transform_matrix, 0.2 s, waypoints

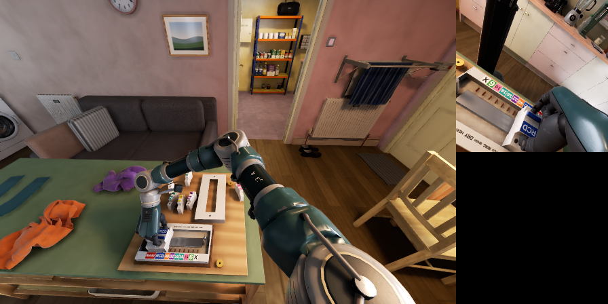R 471 -23 892, -4 -6 -100, -76 65 -1, 26, tips 15 18 124, 14 72 125, 6 45 62, -10 43 56, -22 42 51. Base. Camera 122 -57 1493, 61 -49 -63, -63 -78 0
matrix: -0.646 -0.763 -0.036 0.471 -0.761 0.647 -0.060 -0.023 0.069 -0.011 -0.998 0.892; gripper: 0.026; thumb: 0.015 0.018 0.124; index: 0.014 0.072 0.125; middle: 0.006 0.045 0.062; ring: -0.010 0.043 0.056; little: -0.022 0.042 0.051
base: 0.000 0.000 0.000

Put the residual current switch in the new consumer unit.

matrix: -0.646 -0.763 -0.033 0.472 -0.761 0.646 -0.063 -0.024 0.070 -0.016 -0.997 0.892; gripper: 0.029; thumb: 0.015 0.015 0.124; index: 0.014 0.074 0.125; middle: 0.006 0.044 0.063
